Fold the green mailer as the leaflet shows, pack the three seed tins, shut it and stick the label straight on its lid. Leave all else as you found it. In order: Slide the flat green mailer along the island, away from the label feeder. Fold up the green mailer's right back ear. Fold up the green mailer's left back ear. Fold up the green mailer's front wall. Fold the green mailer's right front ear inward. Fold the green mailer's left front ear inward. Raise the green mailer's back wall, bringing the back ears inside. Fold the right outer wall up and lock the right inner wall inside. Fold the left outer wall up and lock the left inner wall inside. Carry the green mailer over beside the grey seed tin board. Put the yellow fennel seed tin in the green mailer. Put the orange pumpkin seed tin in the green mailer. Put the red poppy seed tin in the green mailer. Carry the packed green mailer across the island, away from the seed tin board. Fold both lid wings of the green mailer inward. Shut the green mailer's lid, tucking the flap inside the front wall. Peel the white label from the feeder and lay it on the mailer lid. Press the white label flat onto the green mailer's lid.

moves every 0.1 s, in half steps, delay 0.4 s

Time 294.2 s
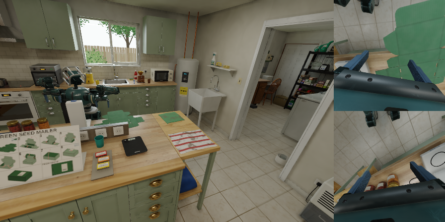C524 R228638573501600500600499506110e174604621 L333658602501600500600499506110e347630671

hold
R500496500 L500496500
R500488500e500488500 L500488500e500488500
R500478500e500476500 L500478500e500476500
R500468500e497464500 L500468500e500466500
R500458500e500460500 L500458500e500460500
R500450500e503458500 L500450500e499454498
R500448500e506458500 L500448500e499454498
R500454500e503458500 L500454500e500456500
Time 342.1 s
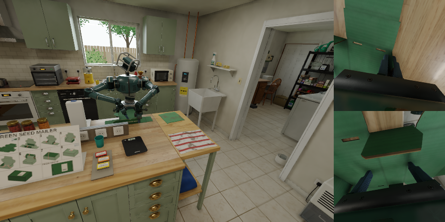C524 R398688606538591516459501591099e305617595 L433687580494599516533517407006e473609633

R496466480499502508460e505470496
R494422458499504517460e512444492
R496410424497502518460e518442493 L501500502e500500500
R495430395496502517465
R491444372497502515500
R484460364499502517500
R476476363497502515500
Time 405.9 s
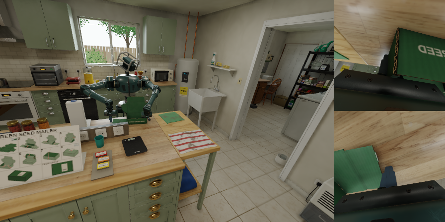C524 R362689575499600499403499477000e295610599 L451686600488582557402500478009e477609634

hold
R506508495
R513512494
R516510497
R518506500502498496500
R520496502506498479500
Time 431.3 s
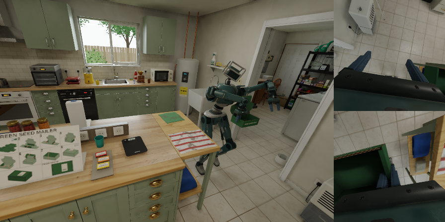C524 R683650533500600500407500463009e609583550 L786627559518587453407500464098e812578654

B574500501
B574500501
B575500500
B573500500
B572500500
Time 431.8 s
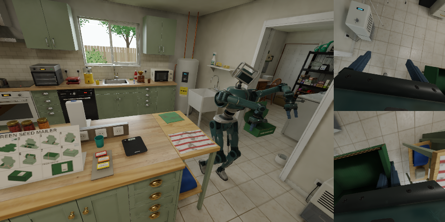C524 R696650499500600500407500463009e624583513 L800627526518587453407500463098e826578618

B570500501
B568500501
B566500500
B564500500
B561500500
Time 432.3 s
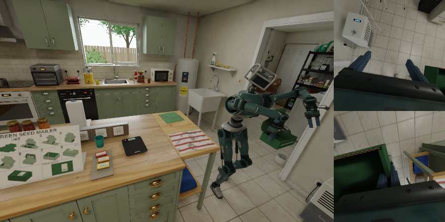C524 R711650462500600500407500463009e638583476 L814627489518587453407500463098e841578581

B557500500
B554500500
B550500501
B545500501
B540500500
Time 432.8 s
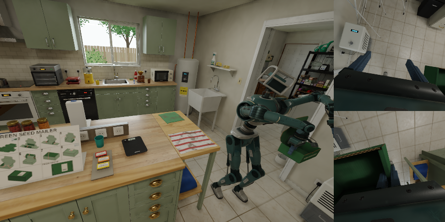C524 R724650430500600500407500462009e651583444 L827627457518587454407500463098e853578549

B536500500
B532500500
B527500500
B521500500
B516500500
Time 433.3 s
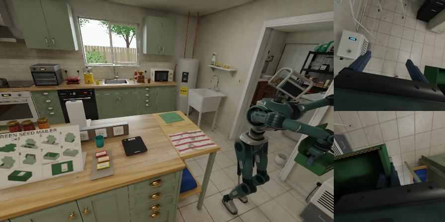C524 R733650408500600500407500462009e660583422 L836627435518587454407500463098e862578527

B510500500
B505500500
B503500498
B505500493
B510500486
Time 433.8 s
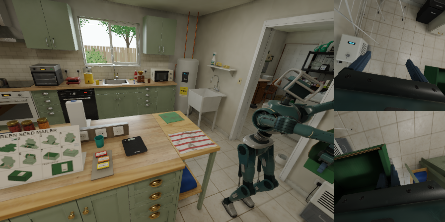C524 R737650398500600500407500462009e664583412 L840627425518587454407500463098e866578517

B516500478
B522500471
B527499465
B531499459
B535499453
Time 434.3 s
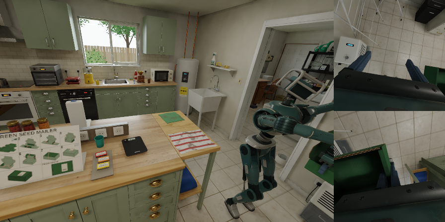C524 R733650394500600500406500467009e662583411 L837627416516587452405500468098e868578508

B539498447
B543497442
B546497437
B550497433
B553497429
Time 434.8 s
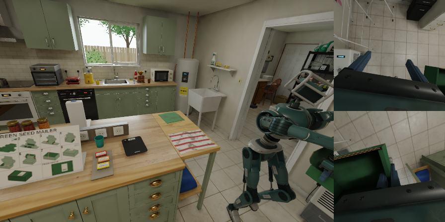C524 R720650380500600500402500482009e651583408 L827627386508587451402500482098e871578470

B555496426
B558496421
B559496419
B560495418
B562495416
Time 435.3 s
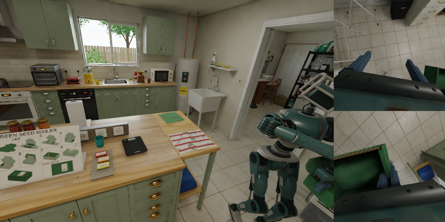C524 R694650363500600500400500507009e634583407 L798627341496587450400500508098e862578411

B563495415
B563495415
B562495416
B561495416
B560495418
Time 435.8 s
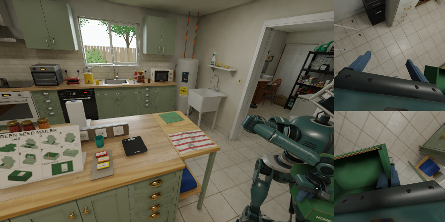C524 R657650351500600500407500538009e614583412 L749627298480587454408500539098e832578345

B560496420
B558496423
B555496425
B551497429
R501498502500500500500 B549497433
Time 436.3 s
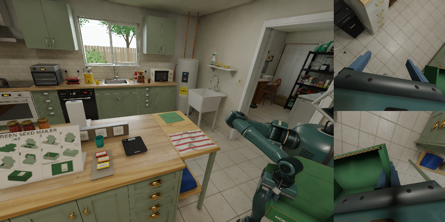C524 R618650352500600500424500565009e596583423 L690627273467587462424500565098e783578292

B546497438
R500500500 B542498443
B539498448
B535499453
B530499459
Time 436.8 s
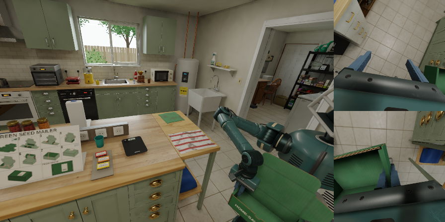C524 R585650363500600500445500583009e584583436 L631627267458587473446500584098e731578261

B525499466
B520499473
B515500479
B510500486
B505500493
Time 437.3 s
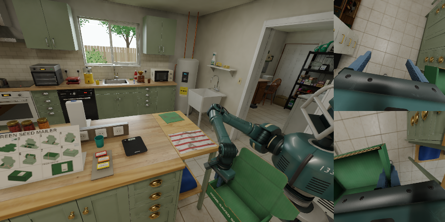C524 R569650372500600500458500591009e579583445 L601627270455587480459500591098e694578249

hold
hold
hold
hold
hold
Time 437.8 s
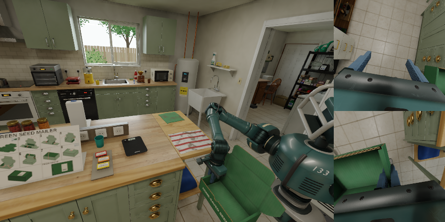C524 R565650376500600500462500593009e578583448 L592627273454587482463500593098e684578247

hold
B501502498
B503504495
B504505493
B505507491
B506509489
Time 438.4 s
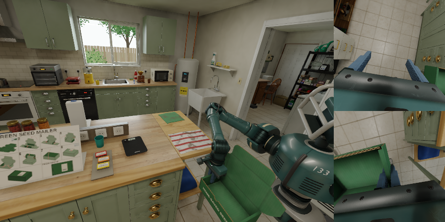C524 R565650376500600500462500593009e578583448 L592627273453587482463500593098e684578246

B508510486
B509512485
B511514483
B512515480
B513516478
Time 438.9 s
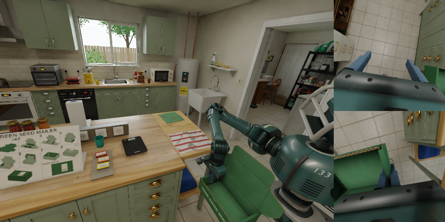C524 R564650375500600500465500594009e579583447 L588627271453587483466500594098e678578241

B514518476
B515520474
B517521472
B518523470
B519524469
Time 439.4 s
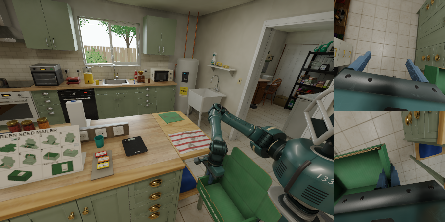C524 R561650374500600500472500596009e582583444 L577627269452587487473500596098e664578232

B520525467
B521526465
B522528463
B523529462
B524530460
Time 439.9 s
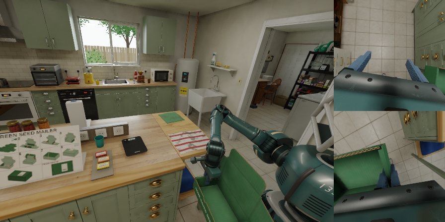C524 R556650372500600500484500599009e586583440 L559627265451587493485500599098e643578219

B525531458
B526532457
B526533457
B527534455
B528535454
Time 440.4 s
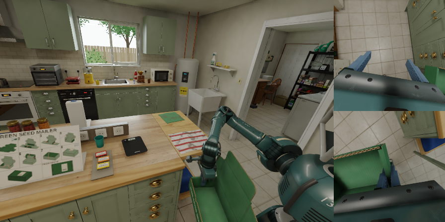C524 R551650371500600500499500600009e590583434 L538627265450587500500500600098e613578207

B529535453
B530537451
B530537450
B531538449
B531538449
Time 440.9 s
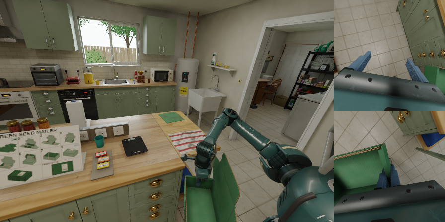C524 R545650370500600500514500599009e593583426 L516627268451587508515500599098e578578198

B531539449
B532539448
B533539447
B532539447
B532539448
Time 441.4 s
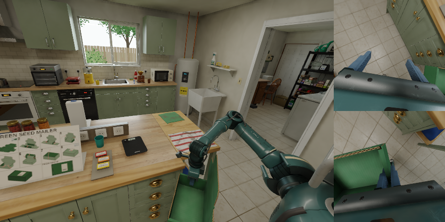C524 R537650371500600500533500595009e595583416 L490627276453587517533500594098e537578196

B532540447
B532539447
B532539447
B533540447
B533540447
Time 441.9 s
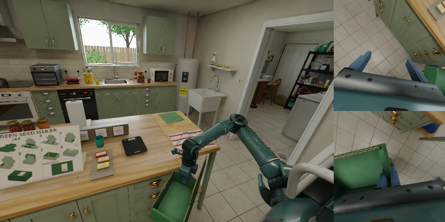C524 R530650374500600500551500586009e596583406 L464627290457587526551500586098e495578202

B532539448
B532539448
B531538449
B531538449
B530537450
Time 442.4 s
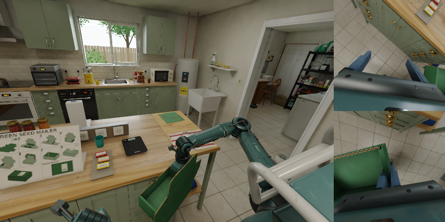C524 R522650378500600500568500573009e594583396 L440627310464587535569500572098e454578216

B530537451
B529536452
B529536453
B528535454
B528534454
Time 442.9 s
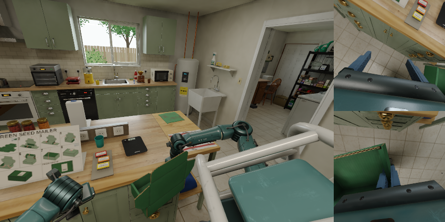C524 R516650383500600500581500559009e590583387 L423627332471587541582500558098e419578237

B526532456
B526532457
B525531459
B524531460
B523529462
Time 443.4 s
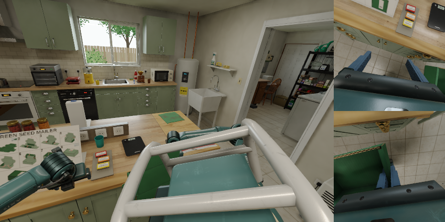C524 R513650388500600500589500545009e586583380 L412627352478587545590500544098e391578261

B522528463
B521526465
B520526466
B519524468
B518523470
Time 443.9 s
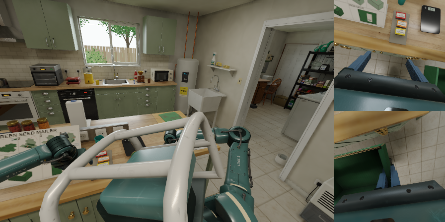C524 R510650393500600500595500531009e581583374 L405627373485587548595500530098e371578286

B517521472
B515520474
B514518476
B513516479
B512515480
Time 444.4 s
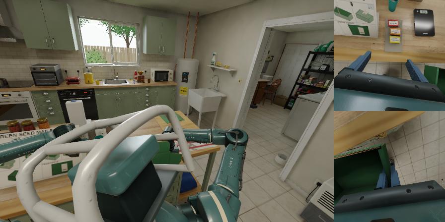C524 R508650397500600500598500519009e576583370 L402627391491587549598500518098e357578308

B510514482
B509512484
B508510487
B507509489
B505507491
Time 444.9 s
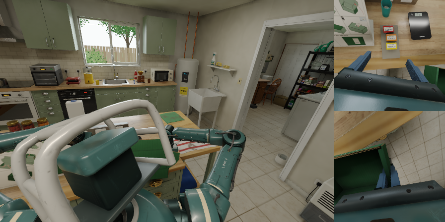C524 R507650401500600500599500511009e573583368 L401627403495587550599500510098e350578323

B504505493
B502503496
B501502498
hold
hold
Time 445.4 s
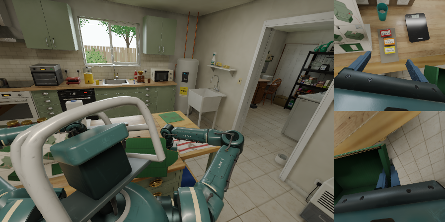C524 R507650402500600500600500506009e571583367 L400627409498587550600500506098e346578331

hold
hold
B505501499
B518502496
B534503493
B545503490
